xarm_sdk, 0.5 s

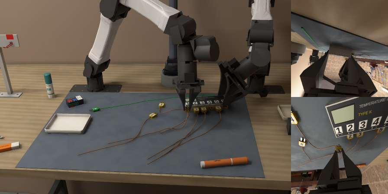R 278 59 43, 35 4 -94, -15 99 -2, 15. L 188 179 25, 15 -78 -61, 98 20 -1, 60. Camera 1244 88 585, -88 -14 -46, -13 99 -6
right.set_servo_cartesian([278.4, 58.8, 43.3, -179.0, 20.3, -171.1])
right.set_gripper_position(167)
left.set_servo_cartesian([187.5, 178.9, 25.1, -179.2, 52.5, 102.1])
left.set_gripper_position(676)

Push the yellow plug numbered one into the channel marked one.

right.set_servo_cartesian([272.0, 64.8, 24.2, -179.6, 20.9, -169.8])
right.set_gripper_position(54)
left.set_servo_cartesian([187.5, 178.7, 25.1, -179.2, 52.4, 102.0])
left.set_gripper_position(562)
